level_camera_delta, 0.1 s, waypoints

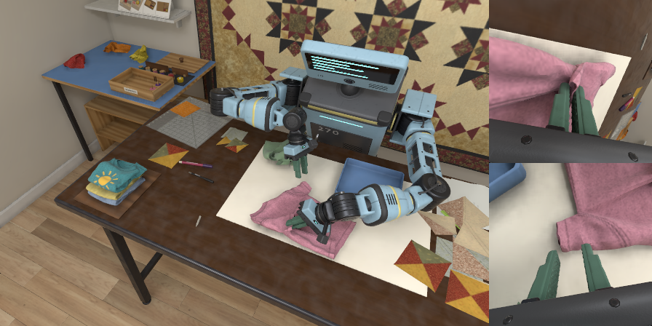R 203 834 852, 16 93 -34, -72 -12 -68, 29. L 144 865 640, -67 70 24, -65 -71 27, 5. Base. Camera 900, -1 68 74, 100 1 0

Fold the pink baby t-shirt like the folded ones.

R500500499 L500490500492509503501 B500500500
